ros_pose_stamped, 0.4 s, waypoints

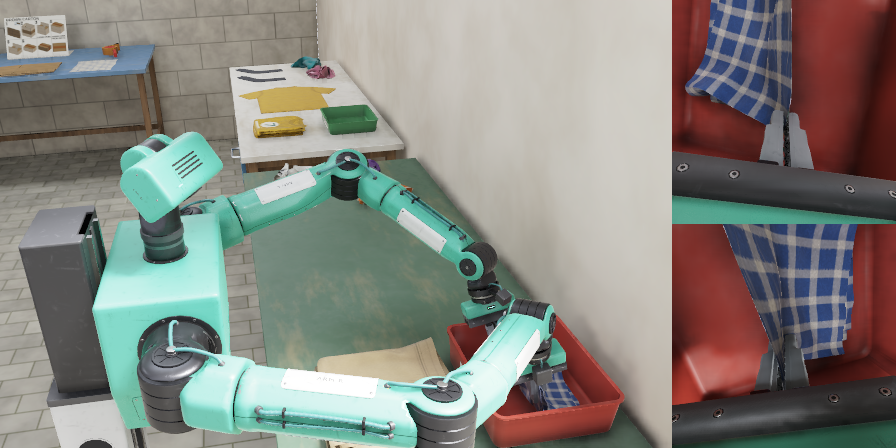R 755 -120 58, 22 7 -97, 98 -1 22, 4. L 734 28 66, 20 -33 -92, -98 2 -22, 3. Base. Camera 205 -1062 968, 14 88 -45, 99 -17 -3
right_pose: {position: {x: 0.7552, y: -0.1199, z: 0.0579}, orientation: {x: 0.703, y: 0.702, z: 0.103, w: 0.051}}
right_gripper: {position: 0.0038}
left_pose: {position: {x: 0.7336, y: 0.0279, z: 0.0660}, orientation: {x: 0.674, y: -0.712, z: 0.191, w: 0.041}}
left_gripper: {position: 0.0031}
base: {forward: 0.0000, left: 0.0000, turn_left: 0.000}

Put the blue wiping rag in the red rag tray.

right_pose: {position: {x: 0.7368, y: -0.1210, z: 0.0472}, orientation: {x: 0.704, y: 0.704, z: 0.084, w: 0.029}}
right_gripper: {position: 0.0000}
left_pose: {position: {x: 0.7127, y: 0.0292, z: 0.0532}, orientation: {x: 0.679, y: -0.711, z: 0.171, w: 0.062}}
left_gripper: {position: 0.0024}
